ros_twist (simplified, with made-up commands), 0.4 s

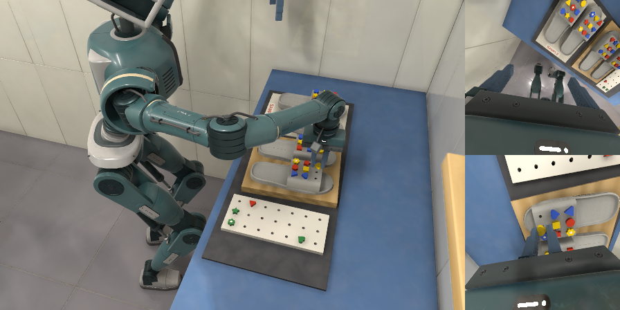R 549 -300 129, -1 0 -100, -95 30 1, 17. L 485 168 383, 0 0 -100, 0 -100 0, 110. Base. Camera 242 -1096 971, 5 71 -70, 100 -9 -1

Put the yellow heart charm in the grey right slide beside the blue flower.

right_twist: {linear: {x: 0.008, y: 0.019, z: -0.017}, angular: {x: 0.00, y: -0.02, z: -0.05}}
right_gripper: {position: 0.012}
left_twist: {linear: {x: 0.000, y: 0.000, z: 0.000}, angular: {x: 0.00, y: 0.00, z: 0.00}}
left_gripper: {position: 0.110}
cmd_vel: {linear: {x: 0.000, y: 0.000}, angular: {z: 0.000}}
